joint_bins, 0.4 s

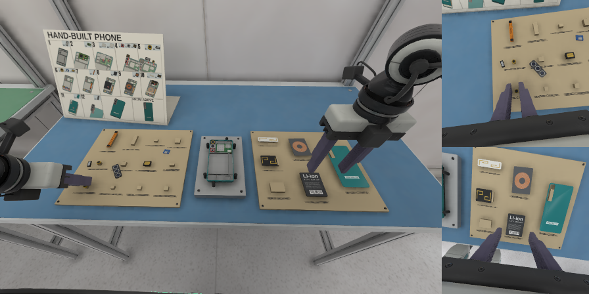R joints 119 56 -117 117 -76 81 -124, 400 -248 99, 0 1 -100, 1 -100 -1, 66. L joints 90 99 -103 137 -119 63 -132, 376 389 30, 44 3 -90, 6 -100 0, 17. Torso joints 380. Base. Head 2 50. Camera 147 3 457, 65 2 -76, 3 -100 0

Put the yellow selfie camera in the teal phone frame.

128 128 128 128 128 128 128 132 126 127 126 128 124 126 132 34 128 128 128 128 128 128
